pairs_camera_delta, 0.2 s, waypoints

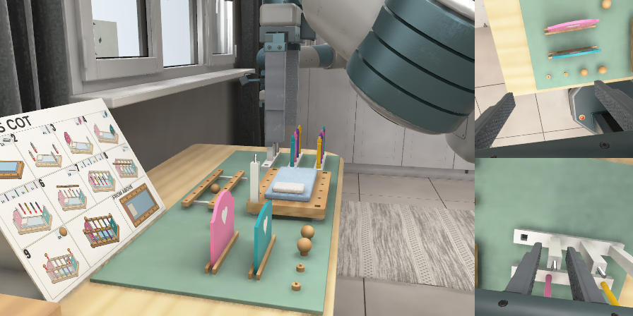R 106 -54 1390, 1 97 24, 25 -24 94, 39. L 68 -49 643, 1 97 24, 25 -24 94, 128. Base. Camera 374, 0 -97 -24

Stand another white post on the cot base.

R: position x=+0 y=+3 z=+1 rotation rx=+0.0 ry=-0.1 rz=+0.3 | L: position x=+0 y=+0 z=+0 rotation rx=+0.0 ry=+0.0 rz=+0.1 | base forward=+0 left=+0 turn_left=+0.0
